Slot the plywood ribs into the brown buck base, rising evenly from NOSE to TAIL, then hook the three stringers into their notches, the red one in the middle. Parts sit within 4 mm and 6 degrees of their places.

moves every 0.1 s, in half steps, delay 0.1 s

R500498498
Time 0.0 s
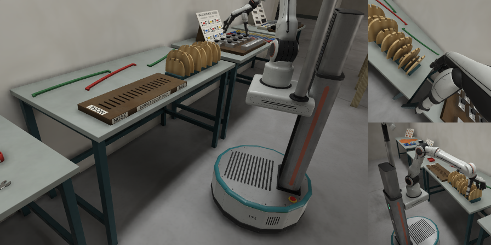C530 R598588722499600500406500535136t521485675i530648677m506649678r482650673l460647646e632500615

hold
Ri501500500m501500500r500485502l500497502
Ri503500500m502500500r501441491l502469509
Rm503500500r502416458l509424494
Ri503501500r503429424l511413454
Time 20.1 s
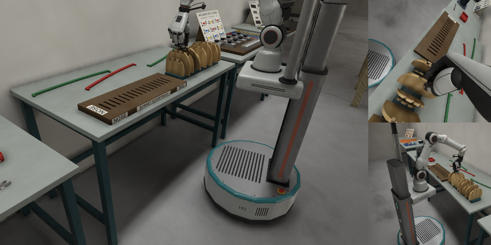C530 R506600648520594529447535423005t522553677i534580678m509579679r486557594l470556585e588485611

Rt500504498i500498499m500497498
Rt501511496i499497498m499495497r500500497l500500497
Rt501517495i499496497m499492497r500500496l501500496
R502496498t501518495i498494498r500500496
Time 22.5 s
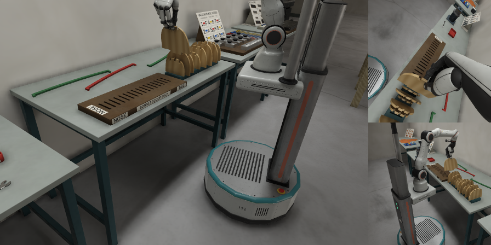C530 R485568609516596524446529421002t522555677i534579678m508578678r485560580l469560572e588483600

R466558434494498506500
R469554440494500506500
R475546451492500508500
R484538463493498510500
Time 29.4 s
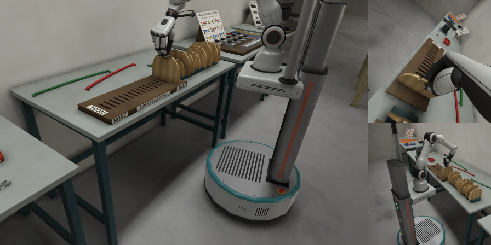C530 R480601600502600505444505417002t521555677i533578678m509578678r486561579l469560572e581486603

hold
R502498500500500500500
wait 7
Rt501512496i499494498m500494497
Rt500505499i500498499m500498499
Rt500499500i500501500m500501500
Rt500499500i500501500r501500500l499500500
Rt500498500i500502500m500502500
Rt500498500i500502500m500502500
Rt500497500i500503500m500503500
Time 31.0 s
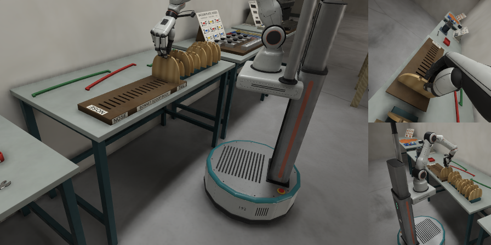C530 R480601600502600505444505417007t521552677i534580678m509580678r487561579l468560572e581487603

Rm500503500r499500501l501500501
Rt500499500i500501500r499496504l502498505
Rr499497508l502497507
Rr500498506l502496506
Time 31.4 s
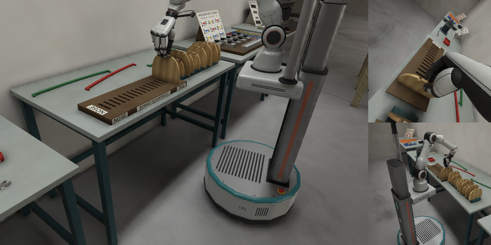C530 R480601600502600505444505417012t521549677i534583678m509583678r486558582l469558575e581487603

Rr500500504l501499506
R504496500500498500500r500500503l500499505
R504490498r500500503l500500504
R502482500t501499499i500502500m500501499r500500503
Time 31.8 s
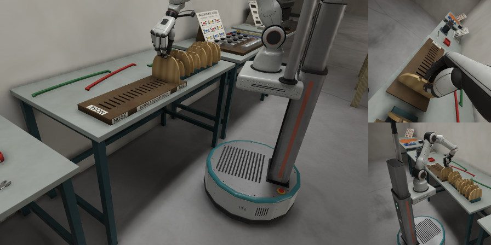C530 R480600600502600505445505417012t521549677i534583678m509583678r486557589l469555583e581486603

R504470504t501497499i500504500m500503499r500500503l501500502
R511464511m500503500r500500503
R522466529t500498500r500500503
R531474548
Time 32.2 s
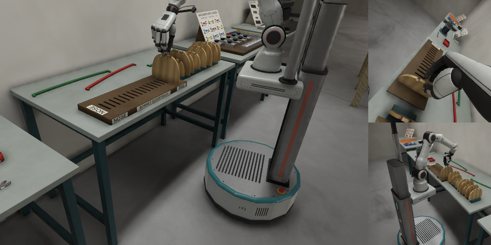C530 R481594602501600505445505417018t522547676i534586678m509586678r486557593l470555585e584485603

R544484566
R552490577498500500500
R555494585
R557496587
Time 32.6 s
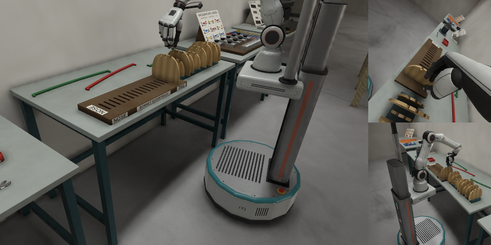C530 R490591617500600504445503417019t521547676i534586678m509586678r486557594l470555585e589483606

R559498589500500498500
R557498589
R557498591500500498500
R557498589
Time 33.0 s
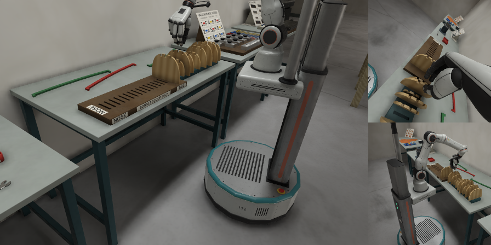C530 R504590639500600502445502417019t521547676i534586678m509586678r486557594l470555585e594483612

R557498587500500498500
R557498587
R557500589500500498500
R557500589
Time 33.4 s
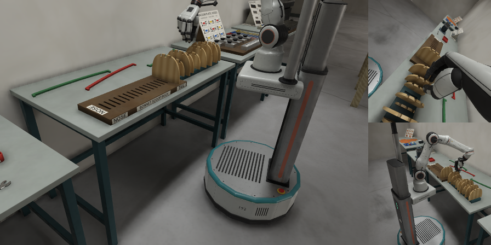C530 R516590659500600501445501417019t521547676i534586678m509586678r486557594l470555585e595485619

R557498589500500498500
R557498587
R555502585500500498500
R548504577
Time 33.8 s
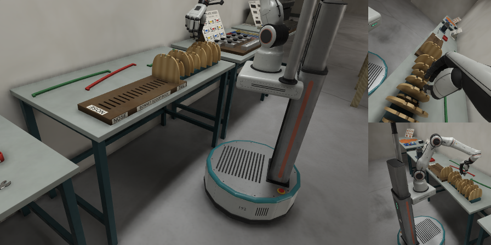C530 R528590678499600500445499417019t521547676i534586678m509586678r486557594l470555585e596488629

R542512564
R533518548
R520522529
R509522512502500500500
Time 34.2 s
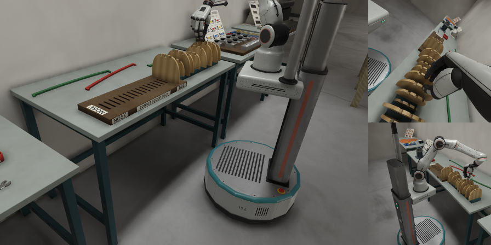C530 R535593690500600500444499417019t521547676i534586678m509586678r486557594l470555585e596492635

R502516502
hold
hold
R502498498
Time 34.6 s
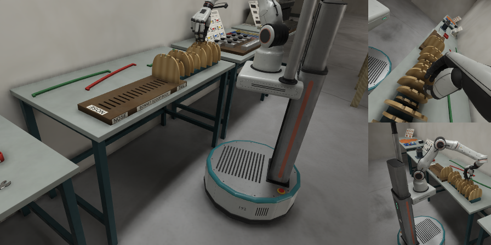C530 R535596690500600500444500417019t521547676i534586678m509586678r486557594l470555585e596493637

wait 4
R500500496
hold
R500498496
hold
